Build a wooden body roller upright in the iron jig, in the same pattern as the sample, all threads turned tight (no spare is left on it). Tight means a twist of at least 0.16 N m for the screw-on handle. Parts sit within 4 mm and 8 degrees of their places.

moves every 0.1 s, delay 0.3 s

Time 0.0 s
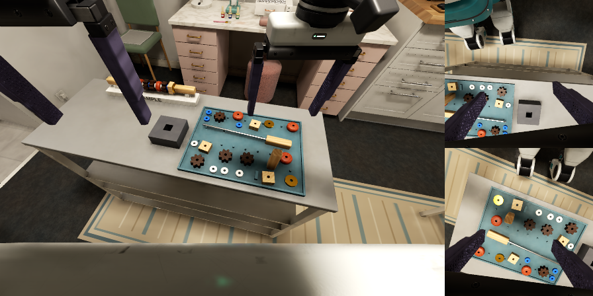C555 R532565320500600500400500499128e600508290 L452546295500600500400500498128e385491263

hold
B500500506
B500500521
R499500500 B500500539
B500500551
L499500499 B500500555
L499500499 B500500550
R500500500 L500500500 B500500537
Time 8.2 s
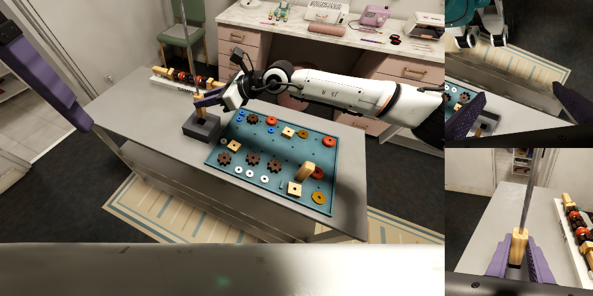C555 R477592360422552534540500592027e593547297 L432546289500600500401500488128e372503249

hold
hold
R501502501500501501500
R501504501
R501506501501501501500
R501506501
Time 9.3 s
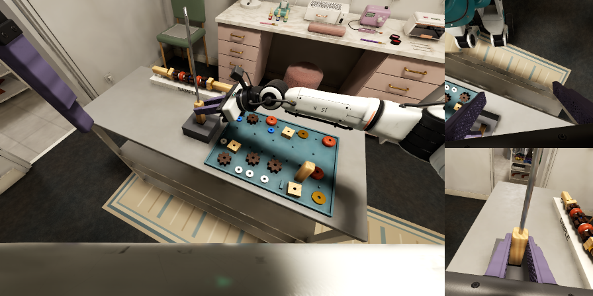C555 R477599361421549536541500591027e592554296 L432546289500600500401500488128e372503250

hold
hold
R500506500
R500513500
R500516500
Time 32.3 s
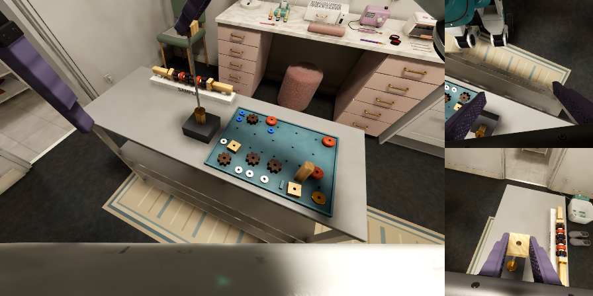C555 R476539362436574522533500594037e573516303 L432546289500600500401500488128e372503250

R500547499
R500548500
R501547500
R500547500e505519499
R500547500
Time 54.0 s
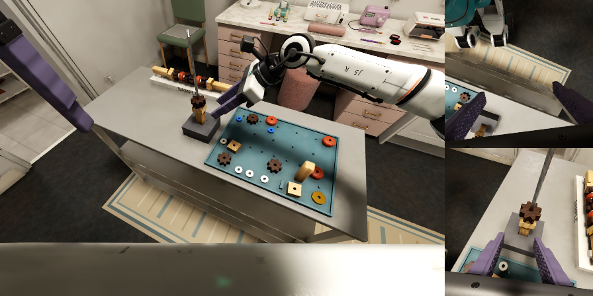C555 R495593350434574511517500599054e599545294 L432546289500600500401500488128e372503250

R518513475499482499500
R518513474499481499500
R518512475500481500500
R519512475500482500500
R520512475500482500500
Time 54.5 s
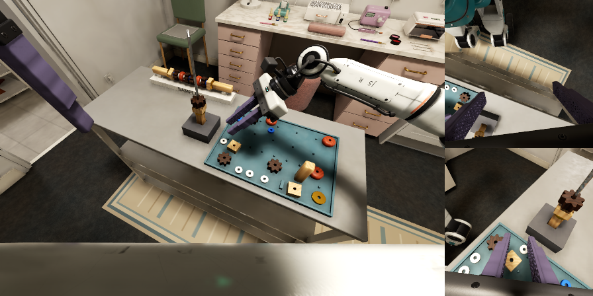C555 R505599337434574491487500599032e603549291 L432546289500600500401500488128e372503250

R520513474499482500500
R520513474499482499500
R520512475500482499500
R520512475500482500500
R520512475500482500500
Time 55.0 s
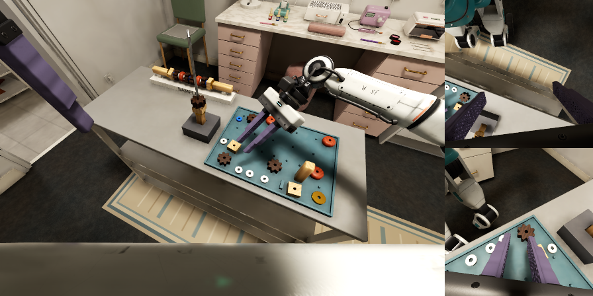C555 R515606323440574469454500589032e606553288 L432546289500600500401500488128e372503250

R520512476500482499500
R519512478500483499500
R516510482499486500500
R512507487499490500500e501498500
R506503493
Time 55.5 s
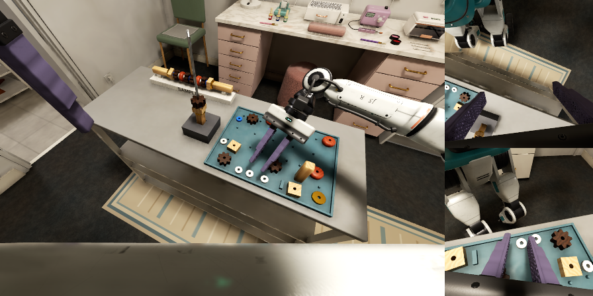C555 R526612310454574452427499568032e607555287 L432546289500600500401500488128e372503250

hold
hold
hold
R499504500
R499508500
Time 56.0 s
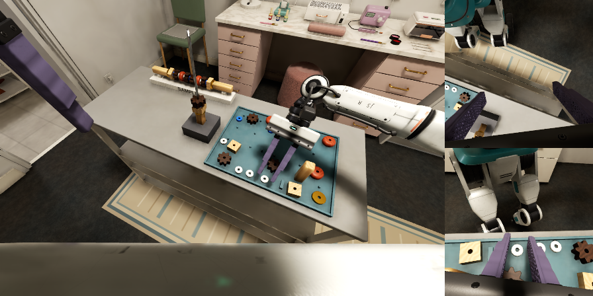C555 R532615304462574445418500557032e607554286 L432546289500600500401500488128e372502250

R499512500
R500514501
R500514501
R500512500
R500508499
hold
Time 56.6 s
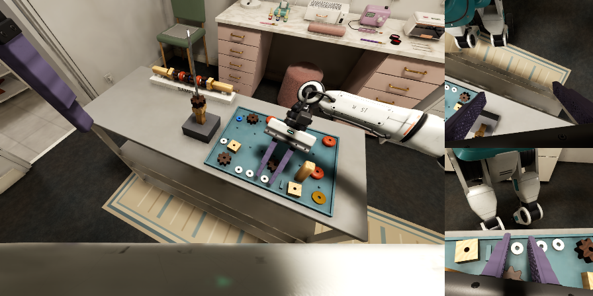C555 R531621304462574445418500557032e606557286 L432546289500600500401500488128e372502250

hold
R500500501500499500467
hold
R500500500
hold
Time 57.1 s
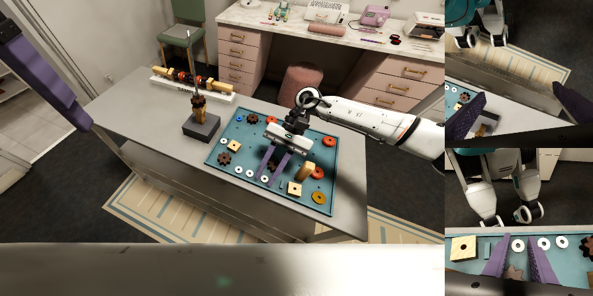C555 R531623304462574445418500557032e606558286 L432546289500600500401500488128e372502250

hold
hold
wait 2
R500485500
R498470502500502500500
R492459509501507500500
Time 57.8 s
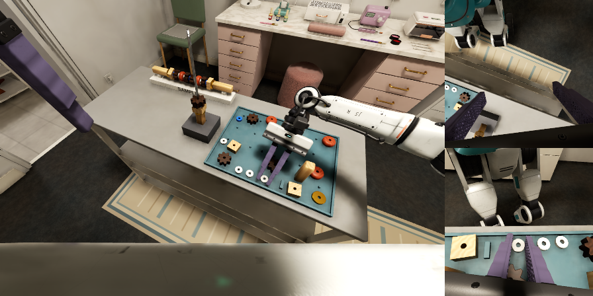C555 R531623304463574444417500556023e605558287 L432546289500600500401500488128e372502250

R485455516500512500500
R480455521499516500500
R477456523499519500500
R476457524500520501500
R477458525500520501500e500481504
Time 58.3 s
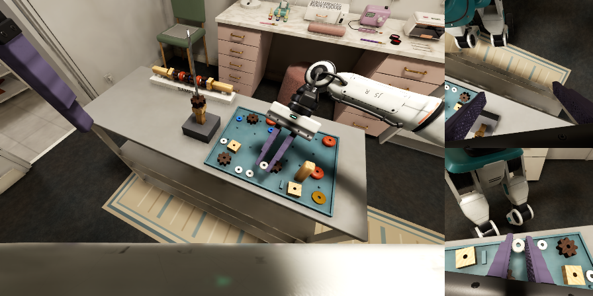C555 R526603310454575451427500569023e607550288 L432546289500600500401500488128e372502250

R477457526500519501500
R477457526500519500500
R478458526500520500500
R479458526501520500500
R478458526501520501500
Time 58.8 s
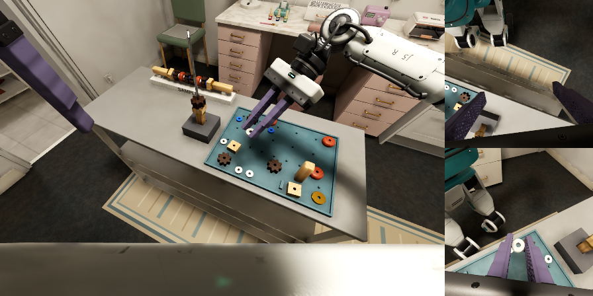C555 R514582322441574469453500589023e607543290 L432546289500600500401500488128e372503250

R478457526500520501500
R479457526500519500500
R480458526500519500500
R480458526501520500500
R479458526501520501500e483468504
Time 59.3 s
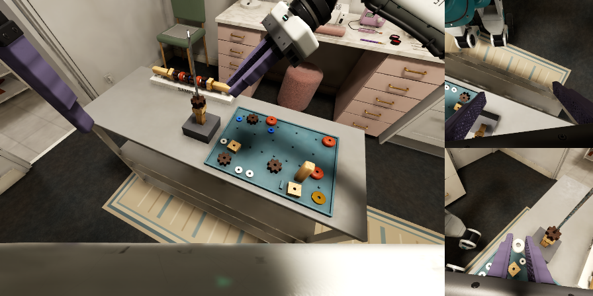C555 R502558336434574492489500599023e602532294 L432546289500600500401500488128e372503250

R476462527501518501500
R474469528500516500500
R472482527500512500500
R472494524501507500500
R475503520501503500500
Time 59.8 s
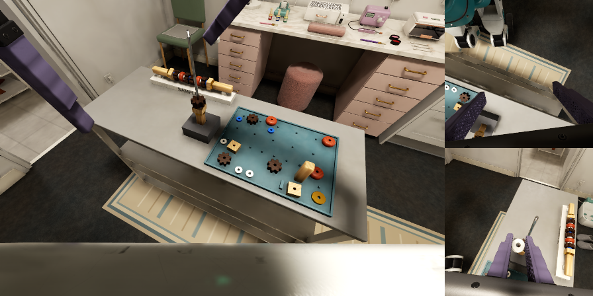C555 R490537350435574516524500597023e591516297 L432546289500600500401500488128e372503250

R479506516
R488505509
hold
hold
hold
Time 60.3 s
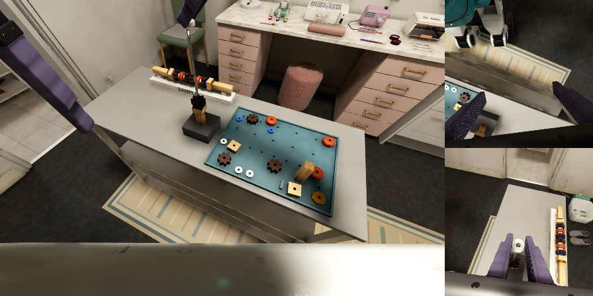C555 R476535361437575521532500595023e574511301 L432546289500600500401500488128e372503250

R499501500
hold
R499502500
R499503500
R498504500
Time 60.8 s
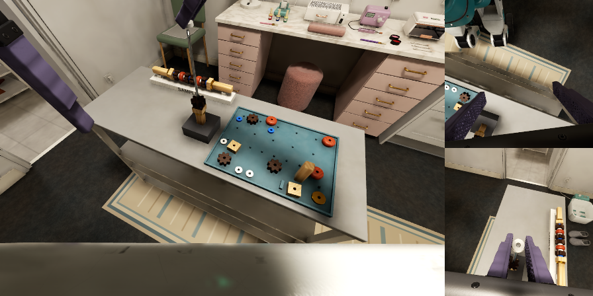C555 R476536361437575522532500595023e573511302 L432546289500600500401500488128e372503250

R499505501
R499505501
R500505500
hold
hold
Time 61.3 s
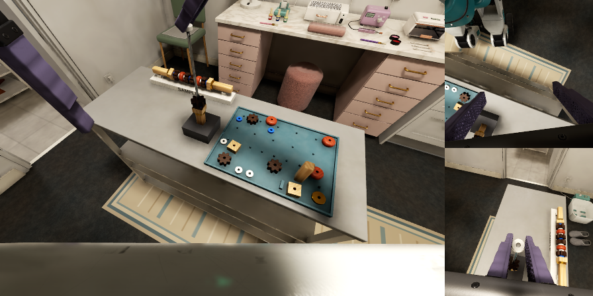C555 R475538361437575522532500595023e573512302 L432546289500600500401500488128e372503250

hold
R500513500
R500528500
R500539501
R500544500
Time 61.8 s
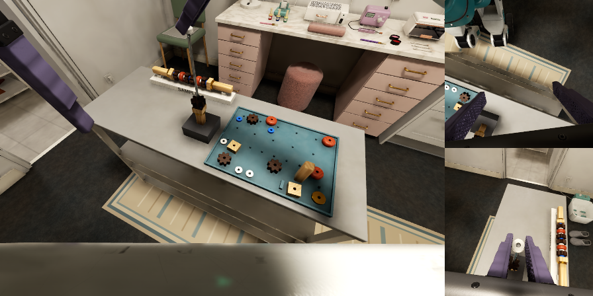C555 R475539361437574522532500595023e573513302 L432546289500600500401500488128e372503250

R500545500
R500545500
R500545500
R500546500
R500542500
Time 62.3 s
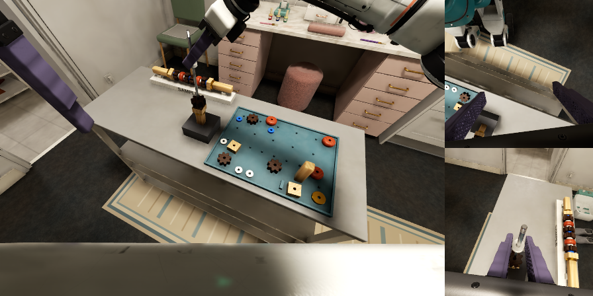C555 R475561361437575522532500595023e577523303 L432546289500600500401500488128e372503250

R500537499
R500527499
R500517500500501500511
R501508501
R501502500500500500500
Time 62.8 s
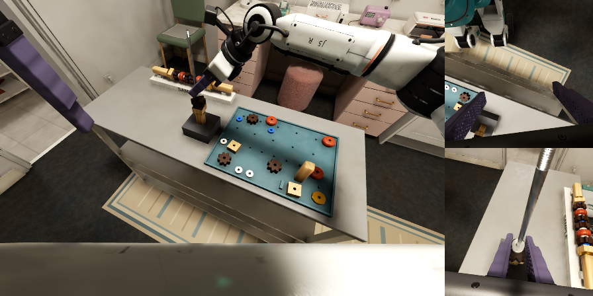C555 R475585361437574522532500595023e579536303 L432546289500600500401500488128e372503250

hold
hold
hold
hold
hold
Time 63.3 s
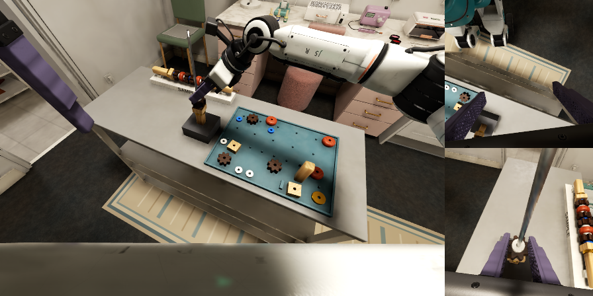C555 R476586361437574522533500594034e580537303 L432546289500600500401500488128e372503250

R511499496
R524498491500500500518
R534497487e534495488
R538498484500499500500
R542501481500498500500
R544504477499496500500
R545506475499495500500
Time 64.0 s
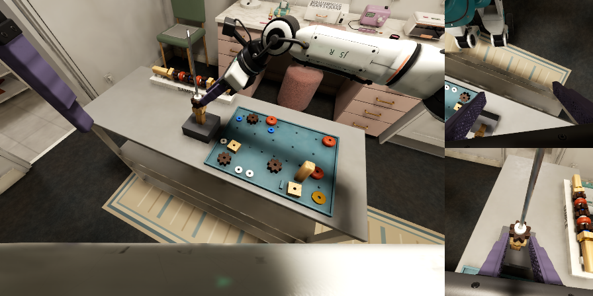C555 R487585357437574523533500594049e589535300 L432546289500600500401500488128e372502250

R545506475499495500500
R545507474499496500500
R546506474500496500500
R546506474500495500500
R546506475499495500500e527499463
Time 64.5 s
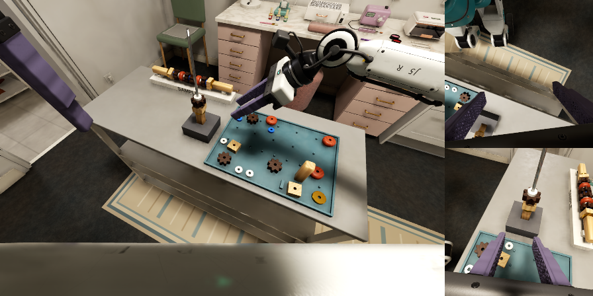C555 R511587345435574518527500596052e611537287 L432545289500600500401500488128e372502250

R545507475499495500500
R545507475499495499500
R545507475499495499500
R546506474499495500500
R546507474500496500500
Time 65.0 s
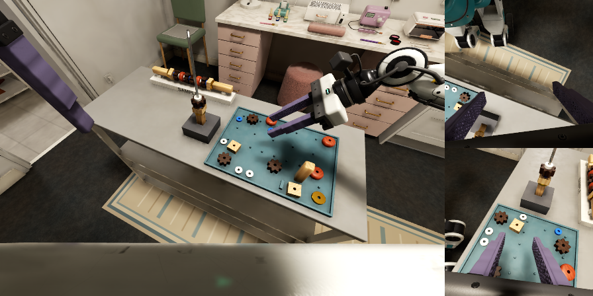C555 R536591332434574513519500598052e627539267 L432546289500600500401500488128e372503250

R545509475500496500500
R542516477499496500500
R539524479499496500500
R530535483499496499500
R521541489
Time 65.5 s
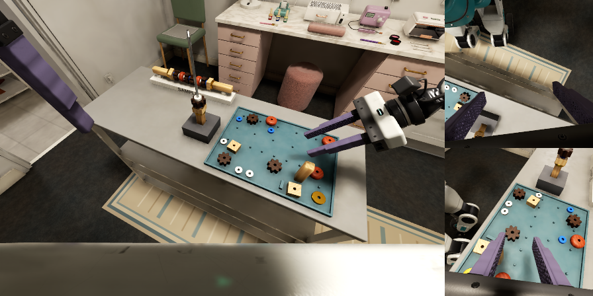C555 R561595319433574508512499599052e636537246 L432546289500600500401500488128e372503250

R511537495500499500500
R504527497
R501515499
hold
R500500500500500499500
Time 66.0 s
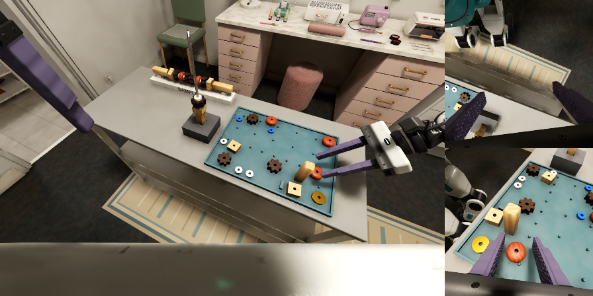C555 R573613312433574505507500600052e637538240 L432546289500600500401500488128e372503250

hold
hold
R500504501
R500508501
R500511500
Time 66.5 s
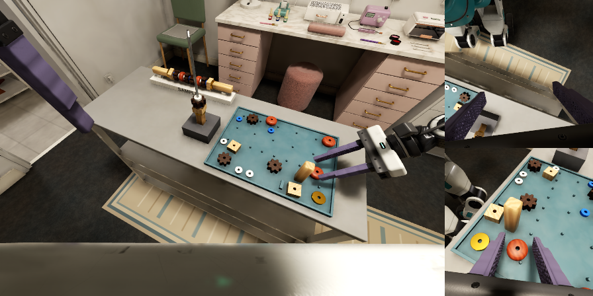C555 R573616312433574505507500600052e637538241 L432546289500600500401500488128e372503250

R501512500
R501513501
R500512500
R499507499
R500502500
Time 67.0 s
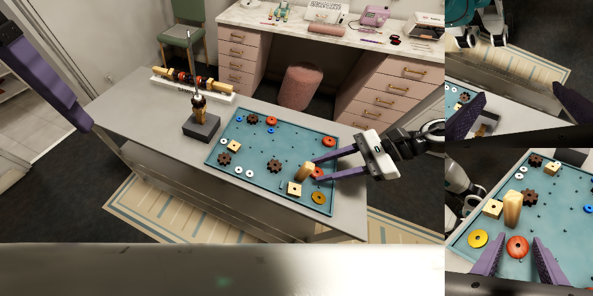C555 R574621312433574505507500600052e637540242 L432546289500600500401500488128e372503250

hold
R500500500500500500460
R500500500500500500460
R500500500500500500460
hold
R500500500500500500460
R500500500500500500490
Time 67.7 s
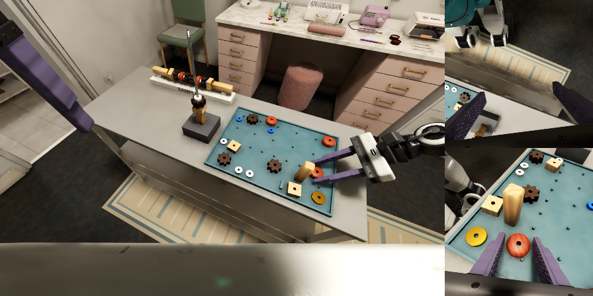C555 R573623312433574505507500600052e636541243 L432546289500600500401500488128e372503250

R500500500500500500490
R500500500500500500490
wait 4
R500486500
R500470501
R497456502
R493450503
R487448507500501500500
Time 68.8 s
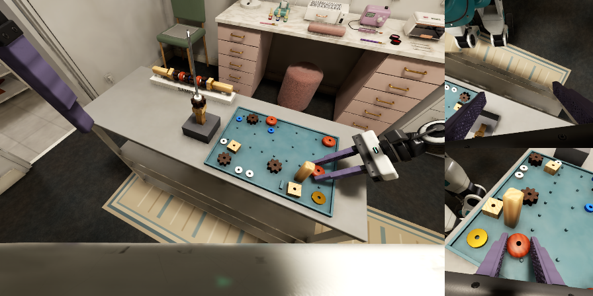C555 R573619312433574505508500600042e636540243 L432546289500600500401500488128e372503249

R481449510500502501500
R474453513499502501500
R469457516499502501500e496497521 Le500500499
R464462519500503500500
R461466521501504500500
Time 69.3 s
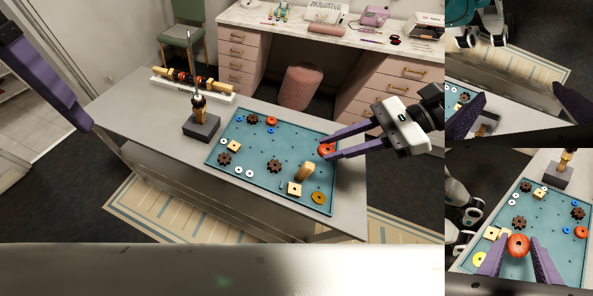C555 R567592316434575507510500600042e637536240 L432546289500600500401500488128e372503250

R459469522500504501500
R459469523500504501500
R459469522501504500500
R459468522501504500500
R459468522501504501500
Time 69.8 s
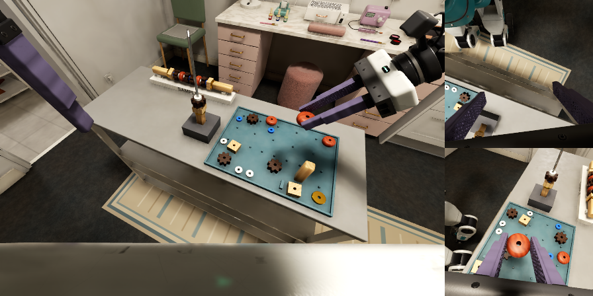C555 R544571327434575510516501599042e631534260 L432546289500600500401500488128e372502249

R460469522501504501500e475483535
R460469522500504501500
R459469522500504500500
R459469522501504500500
R459469522501504500500
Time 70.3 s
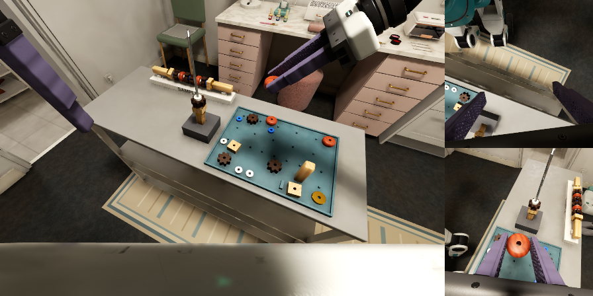C555 R524556338435575515522500597042e621529276 L432546289500600500401500488128e372502249

R459469522501504501500
R459470522501504501500
R460476522501504501500
R460483521501503500500
R463492519501502500500
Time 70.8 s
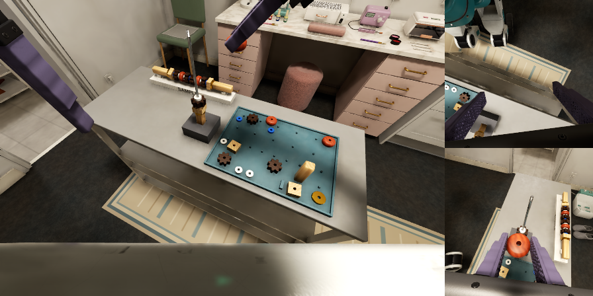C555 R501539349436575519529501596042e601518292 L432546289500600500401500488128e372502249

R467499516
R472505514
R477507511
R487505507
R496501502
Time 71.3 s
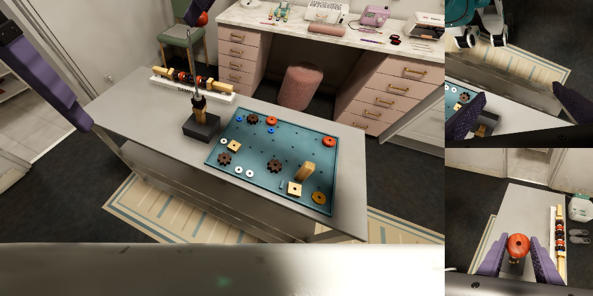C555 R481533359437575521532500595042e579511300 L432546289500600500401500488128e372502249

hold
hold
hold
hold
R500501501
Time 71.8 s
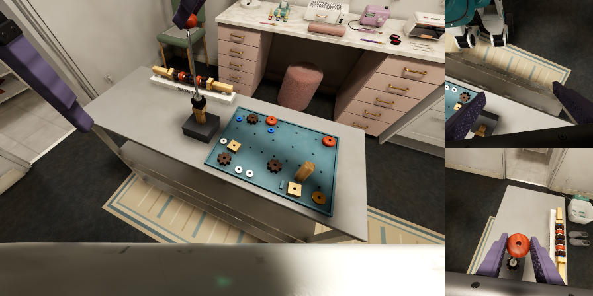C555 R476535361437574522533500595042e573511302 L432546289500600500401500488128e372502249

hold
R499503501
R499504500
R499504500
R499504501
R500505501
R500505500
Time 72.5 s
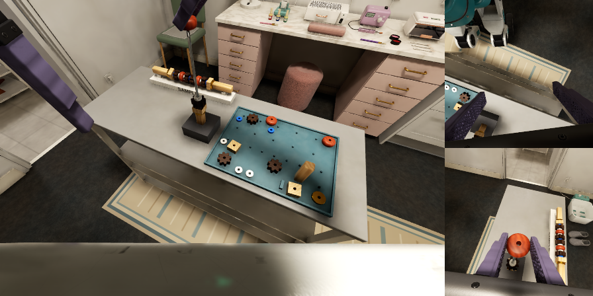C555 R476536361437574522532500595042e573512302 L432546289500600500401500488128e372502249

hold
hold
hold
R500513500e504502500
R500526500
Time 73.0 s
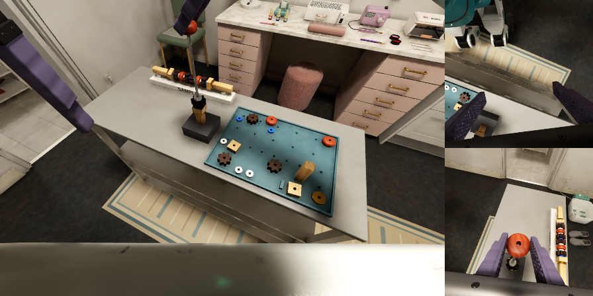C555 R476538361437574522533500595042e573513302 L432546289500600500401500488128e372502249

R500537500
R500542500
R500544500
R500544500
R500544500
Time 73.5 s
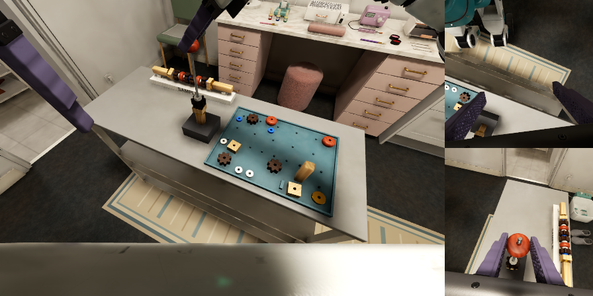C555 R475550361437575522533500595042e576517303 L432546289500600500401500488128e372502249

R500543500
R500540500
R500535500
R501526500
R501516500500500500511
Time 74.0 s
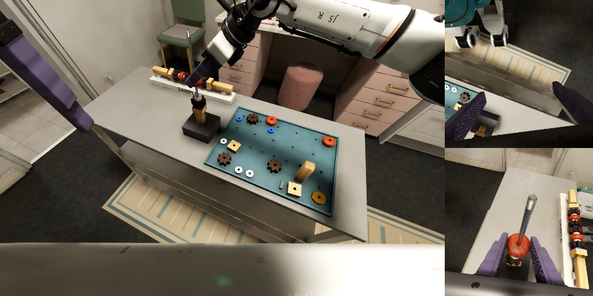C555 R475574362437574522533500595042e579529303 L432546289500600500401500488128e372502249

R500506500
R500502500
hold
hold
hold
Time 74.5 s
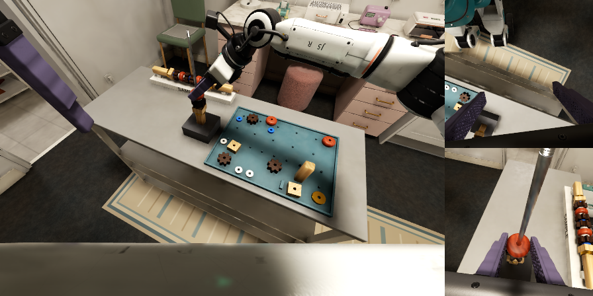C555 R475584362437574522532500595046e580535303 L432546289500600500401500488128e372502249

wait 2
R510499496
R522498491500500500480
R531499488
R532503486
R526518485
R519533484
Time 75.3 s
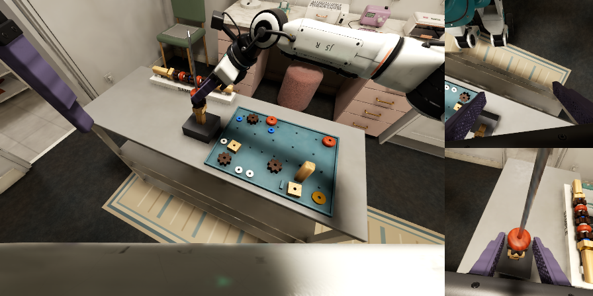C555 R480584360437574522533500594053e585535302 L432546289500600500401500488128e372502249

R513542483e516515490
R510544483e513514491
R509543484
R508540485
R507533488
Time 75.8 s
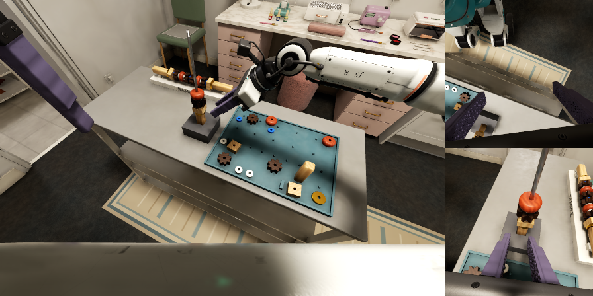C555 R493596352437574522533500595033e598540296 L432546289500600500401500488128e372502249

R505523491
R503512495
hold
R500500500
hold
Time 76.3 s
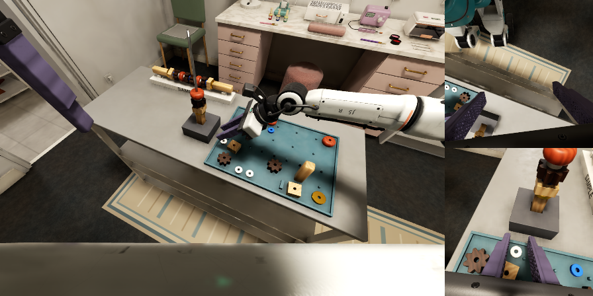C555 R497614345437574522532500595033e602547292 L432546289500600500401500488128e372502249

R500500501
R500504501
R500508502
R500511502
R500513501
R500514499
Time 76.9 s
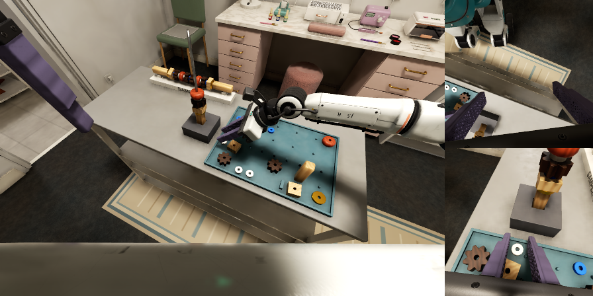C555 R497617345437574522532500595033e602548292 L432546289500600500401500488128e372502249

R500512500
R500507500
hold
hold
R500500500500500500467
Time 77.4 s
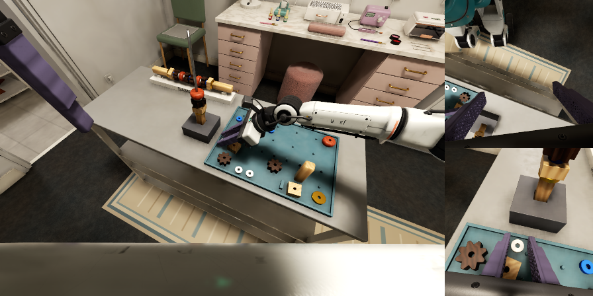C555 R497623345437574522532500595033e601552292 L432546289500600500401500488128e372502249

hold
hold
hold
hold
hold
R500486500
